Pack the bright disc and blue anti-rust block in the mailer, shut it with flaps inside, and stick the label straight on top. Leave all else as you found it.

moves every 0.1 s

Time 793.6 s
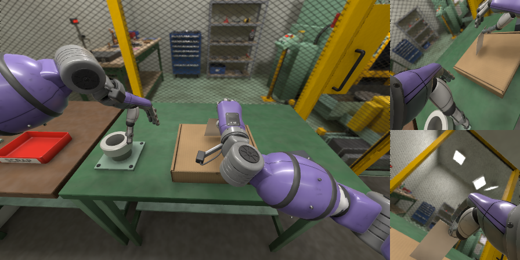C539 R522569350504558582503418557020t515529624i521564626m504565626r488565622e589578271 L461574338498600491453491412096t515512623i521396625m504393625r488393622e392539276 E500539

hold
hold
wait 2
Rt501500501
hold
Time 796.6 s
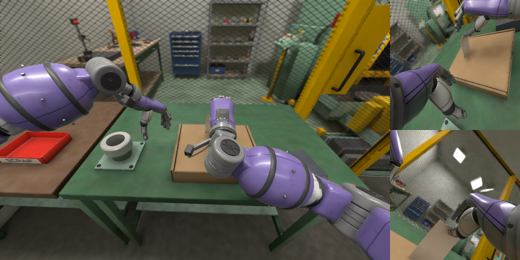C539 R520569354517557581503418557020t515530625i521564626m504565626r488565622e581579276 L469581346495600492431491428071t515497625i521410625m504410625r487409622e400542283 E500539

L506506506500506500500
Rt500499500 L505504505500505500500
L503503503500503500500
hold
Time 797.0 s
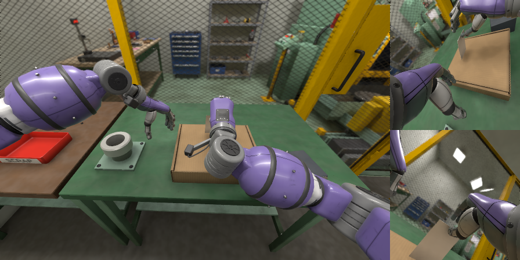C539 R520569354517557581503418557020t515530625i521564626m504565626r488565622e581579276 L471583348495600493426491433071t515497625i521410625m504410625r487409622e403543285 E500539

L501501501500501500500
hold
L500500500
hold
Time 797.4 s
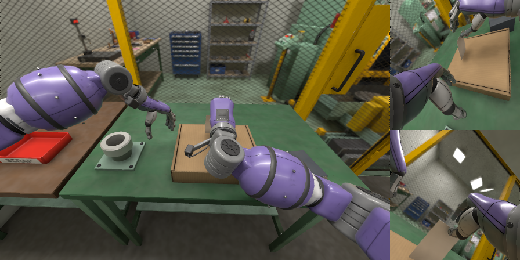C539 R520569354517557581503418557020t515529625i521564626m504565626r488565622e581579276 L471583348494600493426491434071t515497625i521410625m504410625r487409622e403543285 E500539

hold
R500501499 L501500500
R500502498 L502501500
R500505495 L504502501
R500507493 L505502501
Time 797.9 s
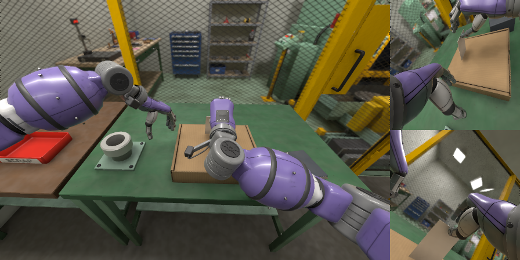C539 R520569353517557581503418557020t515529625i521564626m504565626r488565622e582579275 L472584348494600493426491434071t515497625i521410625m504410625r487409622e403543285 E500539

R500508490 L505502501
R500509488t499499500 L505503500
R500510486t499499500 L506503500
R500511484t499499499 L506503501
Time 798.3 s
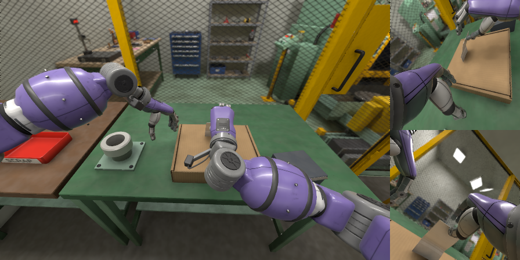C539 R520573348516557581503418557021t515529625i521564626m504565626r488565622e582582273 L474585348494600493426491433071t515497625i521410625m504410625r487409622e405544286 E500539

R500512483t500500499 L506503501
R499514483 L506503501
R499515485 L506503501
R500517486 L506503501
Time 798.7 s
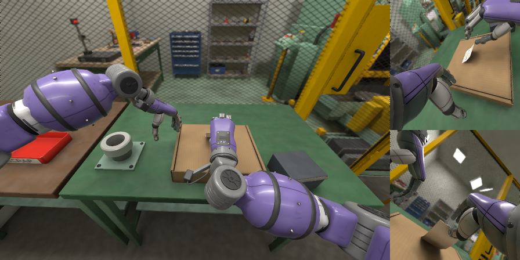C539 R519579342516557581503418557021t515529624i521564626m504565626r488565622e583585269 L476586349494600493426491434071t515497625i521410625m504410625r487409622e406544287 E500539

R500518488 L505503501
R499518489t501500501 L505502500
R500517492 L503502500
R500517493t501501501e502504495
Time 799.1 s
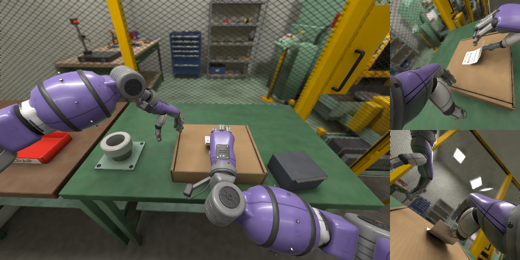C539 R519586337517557581503418557021t515529624i521564626m504565626r488565622e584588265 L478587349495600493426491433071t515497625i521410625m504410625r487409622e408545288 E500539

R500515495
R500512497t500501500
R500509498
R500506499
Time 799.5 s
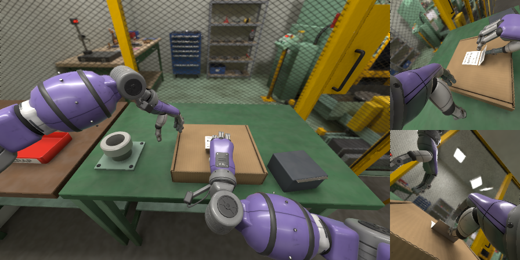C539 R519591335517557581503418557020t515530625i521564626m504565626r488565622e584589263 L478587349495600493426491433071t515497625i521410625m504410625r487409622e408545288 E500539

R500503500
Rt499498500
hold
hold
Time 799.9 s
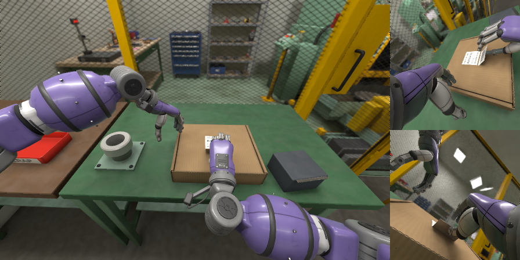C539 R519591335517557581503418557019t515531624i521564626m504565626r488565622e584590263 L478587349495600493426491433071t515497625i521410625m504410625r487409622e408545288 E500539

L508501500e504497503
Rt500497501 L518503500e510497507
L533505500
L544506499
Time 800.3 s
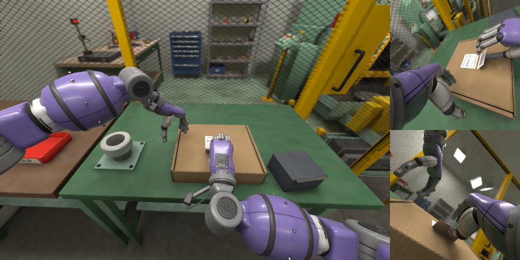C539 R519591335517557581503418557020t515530624i521564626m504565626r488565622e584590263 L485588349494600493426491433071t515497625i521410625m504410625r487409622e412544291 E500539

L551507499
Rt500498500 L551509499
Rt500499500 L543511499
Rt500501500 L534512499e525503508
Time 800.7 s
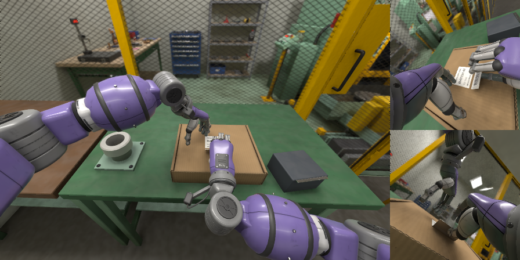C539 R519592335517557581503418557022t515528625i521564626m504565626r488565622e584590263 L505591348494600492426491434071t515497625i521410625m504410625r487409622e426547296 E500539

L523512499
L514511500
L506512500
L502510500
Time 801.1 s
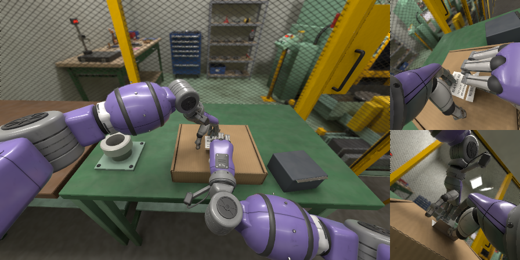C539 R519591335517557581503418557021t515529625i521564626m504565626r488565622e584590263 L512596348494600492426491433071t515497625i521410625m504410625r487409622e432548298 E500539

L500507500
L499507499m500498501
L499507499
hold
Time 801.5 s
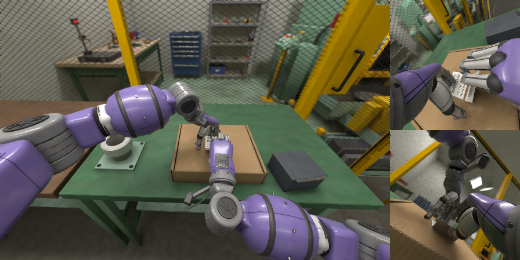C539 R519591335517557581503418557021t515529625i521564626m504565626r488565622e584590263 L512597348496600494426493433070t515497625i521411625m504412624r487409622e432549298 E500539

Li501499500m500497501
Lm500496501
hold
R500500499 Lm500495502
R500500497 Li500498500
R500501495
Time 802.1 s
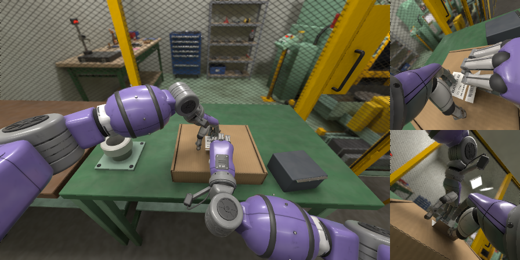C539 R519591334517557581503418557021t515529625i521564626m504565626r488565622e584590263 L512597348496600495426493433071t515497625i521409625m504412625r487409622e431549298 E500539

R500501495 Li500499500m500494502
R500500495 Li500501500
R500500495 Lm500493502
R500500495
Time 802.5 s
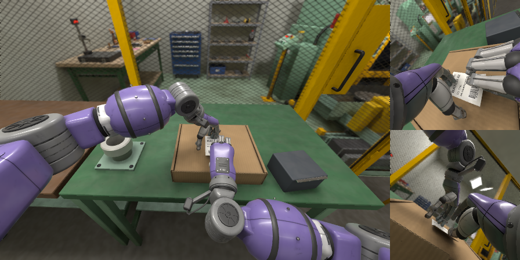C539 R519592332517557581503418557021t515529625i521564626m504565626r488565622e584590262 L512597348496600495426493433071t515497625i521410625m504412625r487409622e431549298 E500539

R500500495
R500500495 Lm501492502
R500501495
R500501495 Lm501491502
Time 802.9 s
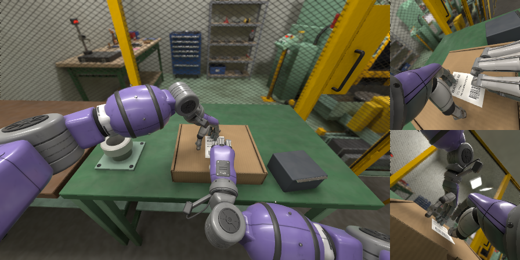C539 R519592330517557581503418557021t515529625i521564626m504565626r488565622e585591261 L512597348496600495426493433071t515497625i521410625m504411625r487409622e431549298 E500539

R500500495 L499507499498500501500
R500500496
R500500497 Lm500491501
Lm500491501
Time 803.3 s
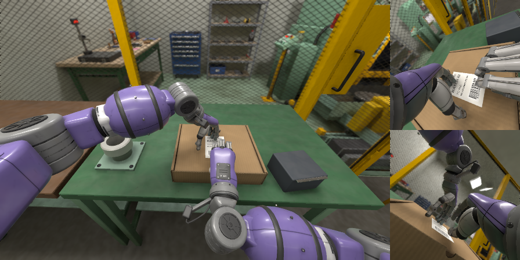C539 R519591328517557581503418557021t515529625i521564626m504565626r488565622e585592260 L512597348496600495426494433071t515497625i521410625m504411626r487409622e431549298 E500539

Lm500490501
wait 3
R501501501 Lm501489501
hold
R501501502 Lm501489500
hold
hold
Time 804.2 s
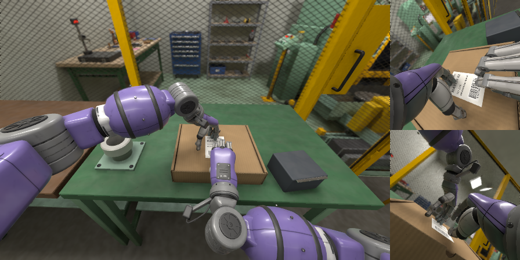C539 R519591328517557581503418557021t515529625i521564626m504565626r488565622e585592260 L512597348496600495426493433072t515497625i521410625m504410625r487409622e431549298 E500539

L500507500
R501500500t500498500i500502500m500501500r500502500 L500505500m500489501
R505497500t500493500i500507500m500507500r500508500 L500498500
R510494499t500488500i500513500m500513500r500512500 L500491496
R518488498t500484500i500516500m500516500r500516500 L501493482
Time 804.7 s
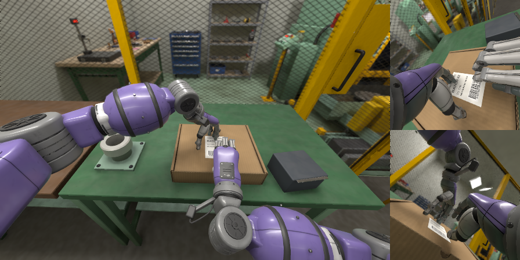C539 R522590327517557581503418557039t515520625i521574626m504574626r488575622e586591259 L512595346495600494426492433077t515497625i521410625m504400626r487409622e431548297 E500539

R526484497t500482500i500517500m500517500r500517500e526483495 L500501469m500506500
R536484500500499500500t500482500i500517500m500517500r500517500e538474490 L500511474m500509500
R544488505499498501500t500482499i500517499m500517499r500517499e545466483 L500513490m500508500
R550491508498497501500t500483498i500514499m500517499r500517499e549459476 L501509499m500504500
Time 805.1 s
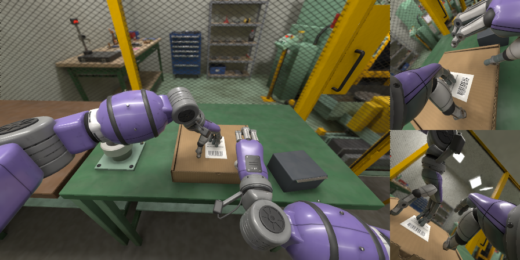C539 R537584328515558580502419558084t515497625i521596625m504596625r487597622e600581255 L512597339496600494426493433073t515497625i521410625m504407625r487409622e427550296 E500539

R553492509498496501500t500487498i500509499m500513499r500512500e547453471 Lm500504500
R553492509499496501500i500507499m500507500r500507500e542450468 L499507498
R554491510499497501500 L498505498m501504501
R554491510499497501500 L498498498
